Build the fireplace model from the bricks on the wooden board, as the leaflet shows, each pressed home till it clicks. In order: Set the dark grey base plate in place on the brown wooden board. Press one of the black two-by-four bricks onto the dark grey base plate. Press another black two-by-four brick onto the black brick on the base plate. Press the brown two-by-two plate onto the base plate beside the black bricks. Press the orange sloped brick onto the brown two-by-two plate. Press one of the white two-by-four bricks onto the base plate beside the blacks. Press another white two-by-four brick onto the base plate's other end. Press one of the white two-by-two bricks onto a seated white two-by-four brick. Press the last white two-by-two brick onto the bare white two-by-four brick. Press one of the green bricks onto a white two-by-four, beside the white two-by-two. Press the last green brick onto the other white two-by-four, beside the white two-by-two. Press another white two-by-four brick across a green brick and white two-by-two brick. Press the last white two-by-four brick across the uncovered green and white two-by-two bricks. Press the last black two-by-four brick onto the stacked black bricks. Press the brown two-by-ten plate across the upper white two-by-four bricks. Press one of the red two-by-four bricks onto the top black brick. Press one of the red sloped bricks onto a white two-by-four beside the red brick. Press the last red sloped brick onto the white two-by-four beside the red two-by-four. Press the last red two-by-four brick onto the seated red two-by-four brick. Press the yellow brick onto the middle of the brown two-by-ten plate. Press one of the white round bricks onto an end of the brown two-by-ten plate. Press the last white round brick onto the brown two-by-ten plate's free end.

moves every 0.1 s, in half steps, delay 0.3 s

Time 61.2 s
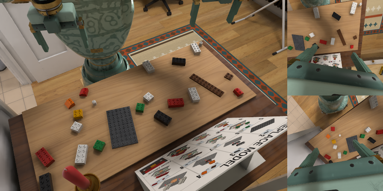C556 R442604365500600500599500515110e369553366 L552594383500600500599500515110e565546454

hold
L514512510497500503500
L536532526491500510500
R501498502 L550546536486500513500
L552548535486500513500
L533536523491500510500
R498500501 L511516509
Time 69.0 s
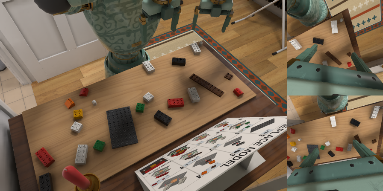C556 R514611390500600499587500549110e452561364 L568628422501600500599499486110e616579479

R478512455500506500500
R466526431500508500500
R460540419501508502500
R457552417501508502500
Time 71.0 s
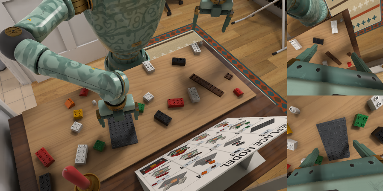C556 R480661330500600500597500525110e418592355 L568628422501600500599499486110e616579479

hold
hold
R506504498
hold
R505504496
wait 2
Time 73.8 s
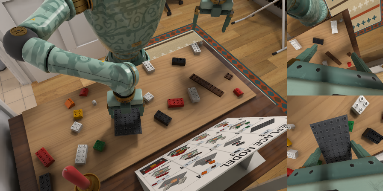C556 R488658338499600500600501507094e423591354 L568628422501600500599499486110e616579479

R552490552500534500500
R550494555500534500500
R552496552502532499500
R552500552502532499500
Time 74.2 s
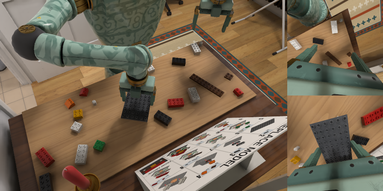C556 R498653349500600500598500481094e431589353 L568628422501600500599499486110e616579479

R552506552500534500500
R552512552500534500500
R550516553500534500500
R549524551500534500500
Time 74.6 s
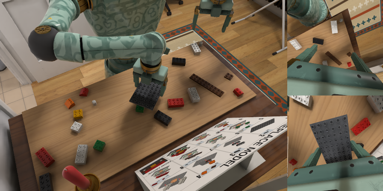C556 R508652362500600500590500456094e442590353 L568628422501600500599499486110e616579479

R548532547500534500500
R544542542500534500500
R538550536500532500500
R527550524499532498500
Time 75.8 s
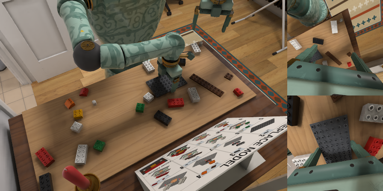C556 R527669383500600501549500413094e464606357 L568628422501600500599499486110e616579479

hold
R504504499500500500516
hold
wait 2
R502488495 L492512494500500500468
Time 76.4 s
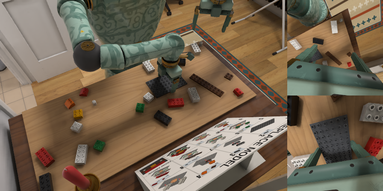C556 R527670383501600500549500413100e464606357 L568628422501600500599499486110e616579479

R503460490 L469524489
R498448469 L452542485
R491452436 L448560484499500503500
R487462412 L448572484
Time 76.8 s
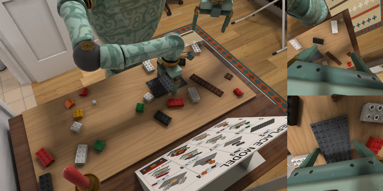C556 R527669383501600500549500413110e464605357 L567629421501600500599499487095e616579478

R486470403 L450576483
R483476402 L452580485
R483482402 L456582488
R485488400 L463574490
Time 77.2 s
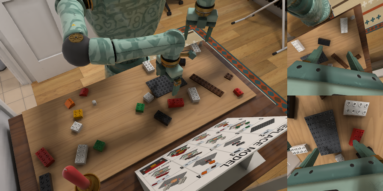C556 R525659373501600500549500413110e458597355 L557639419500600500599500487078e614582465

R485494400 L471558491499500503500
R486502410 L483540493
R491512429
R495516455 L503506497501500502500
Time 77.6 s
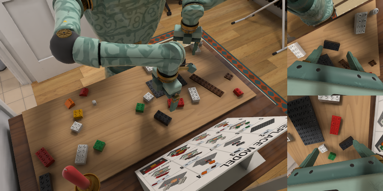C556 R520653349501600501549500413110e452593354 L545657416500600500599500487078e610591452

R502510480
L504504499
hold
hold
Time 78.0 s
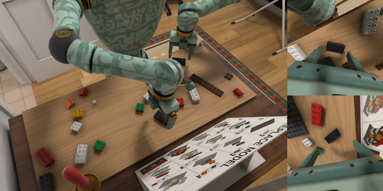C556 R517654334501600501549500413110e452594354 L543662415499600500599501487078e609594450

R503504497
hold
L505504496
R505504496 L507506496
L508506497
hold
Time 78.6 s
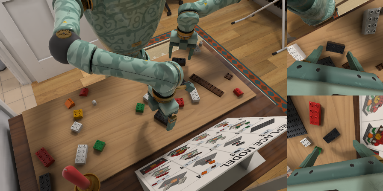C556 R517654333501600500549500413110e452594354 L543662415499600500599501487078e609594450

hold
R503504497 L500520500
L499536503
L501534502
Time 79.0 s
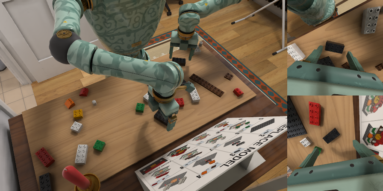C556 R517654333501600500549500413110e452594354 L543662415499600500599501487078e609594450

L504522499
L504512499
hold
L502504499
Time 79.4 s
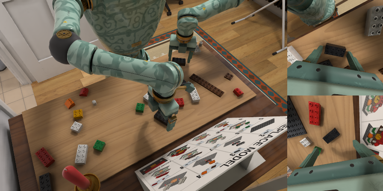C556 R517654333501600500549500413110e452594354 L543667415499600501599501487078e609598449

L502504499500500500460
L504504499500500500460
L504502499500500500460
hold
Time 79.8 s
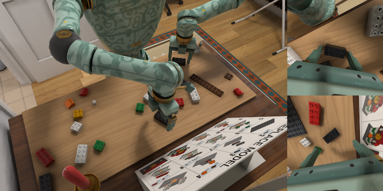C556 R517654333501600500549500413110e452594354 L543668415499600500599501487078e609599449

hold
L503504497501500502490
L503500497501498502490
L501476489500486500490
L496450476498474501500
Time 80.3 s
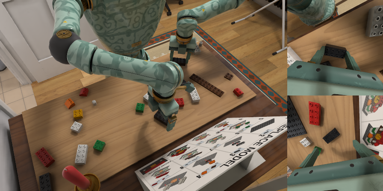C556 R517654333501600500549500413110e452594354 L543668415500600500599500487062e609599449

L488442451500468500500e459444448
L479448427501466502500e444446435
L473464410501468502500e432456424
L473480403498468501500
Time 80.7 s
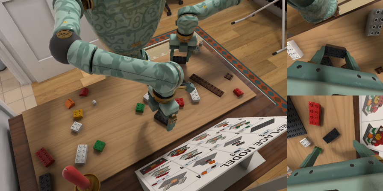C556 R517654333501600500549500413110e452594354 L542662413499600500600501497062e608594448

L473498402497468499500
L472514406498466501500
L477538421498466501500
L486552439496470501500
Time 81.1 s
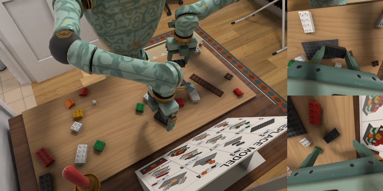C556 R517654333501600500549500413110e452594354 L536653395499600501597501523062e598587437

L493548467496482501500
L501536491
L504522501
L504510501
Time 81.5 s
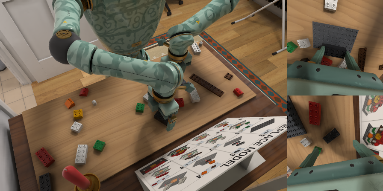C556 R517654333501600500549500413110e452594354 L530659377499600501589501546062e586590426

L504504499500500500500
hold
L504504499
L504508499502498499500
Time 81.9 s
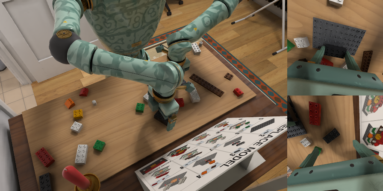C556 R517654333501600500549500413110e452594354 L530664376499600499587502549062e586593425

L502514499
L502514499
L502514499
L502524499
L502536499
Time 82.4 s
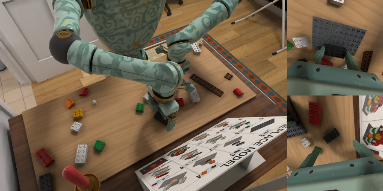C556 R517654333501600500549500413110e452594354 L530665376499600500587501550062e585594425

L502538499
L503536501
L503526501
L503516501
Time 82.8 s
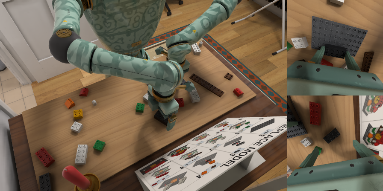C556 R517654334501600500549500413110e452594354 L530666376499600500587501549063e585594424

L503514501
hold
hold
hold
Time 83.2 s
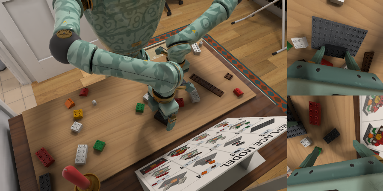C556 R517655333501600500549500413110e452594354 L530666376499600500587501549062e585594425

L502510499
L503506501
hold
L501506502
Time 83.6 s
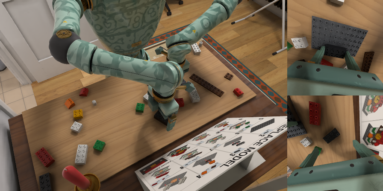C556 R517654333501600500549500413110e452594354 L530666376500600500587501550062e585594425

hold
L503506501
L503506501
L503510501
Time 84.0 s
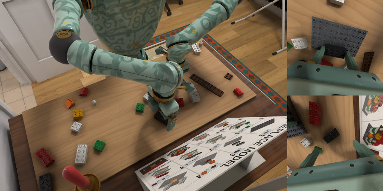C556 R517654333501600500549500413110e452594354 L530666376499600500587501549062e585594425

L502522499
L502534499
L504536499
L504528501
L504518501
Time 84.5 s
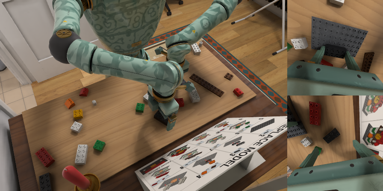C556 R517654333501600500549500413110e452594354 L530667376499600500587501549062e585594425

L504508501
L502506499
hold
hold
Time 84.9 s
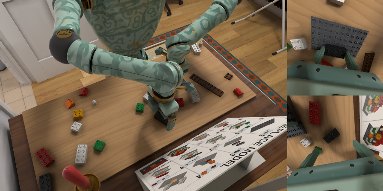C556 R517654333501600500549500413110e452594354 L530667376499600500587501550062e585595425

hold
L504506501502500499510
L504506501502500499509
R504504499500498500468 L504500499
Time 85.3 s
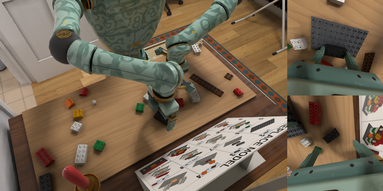C556 R517654333501600500549500413110e452594354 L530667376499600500587501550062e585595424

R508502504500488500500 L504474501
R513502508501476502500 L513450502501498502500
R515510514501470502500 L543446509501494502500
R515520514500470500500 L575454516500488500460
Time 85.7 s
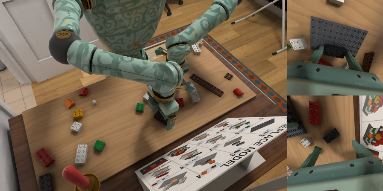C556 R517654333501600500550500414089e452594354 L530666377500600501587500550071e585595424

R515528512500472500500 L592470521500486500460
R514528510500472500500 L596484522501486502488
R511526507500472500500 L598494521501488502500
R508520504501474502500 L599500523500488500500
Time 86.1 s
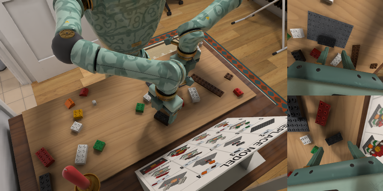C556 R519656337500600500568500427078e454594354 L541654379499600500584501555032e591587430

R506512500500484500500 L599506523500486500500
R506506498500494500500 L599512523502486499500
L598516521502488499500
L596520522500488500500
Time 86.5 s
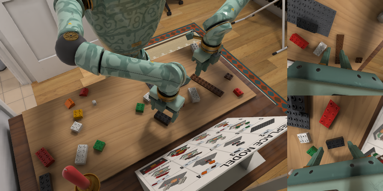C556 R521661339500600500581500442078e455596354 L562653385499600499578502563029e604586444

L596524522500486500500
R503504497 L591528520500486500500
L575532515500486500500
L554530511500488500500
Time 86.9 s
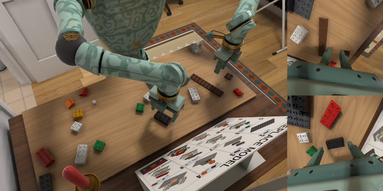C556 R521661339500600500582500443078e455596354 L584656390498600499571502570029e612589456

L529520505500492500500
hold
hold
hold
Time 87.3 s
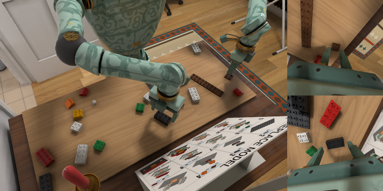C556 R521661338500600500582500443078e455596354 L598661394498600499564502577029e615593463

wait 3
L501504497
hold
hold
L503504497
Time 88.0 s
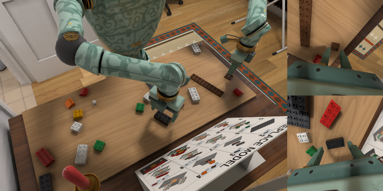C556 R521661338500600500582500443078e455596354 L598661394499600499563502577029e615594463

hold
R503514497
R505532496500502500500
R505540496
R503532497
R503520497
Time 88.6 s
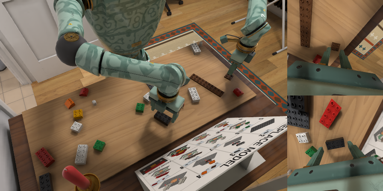C556 R521663338500600500582500442078e455597354 L598661393499600499563502577029e615594463

hold
hold
R504502499500500500460
R504502499500500500460
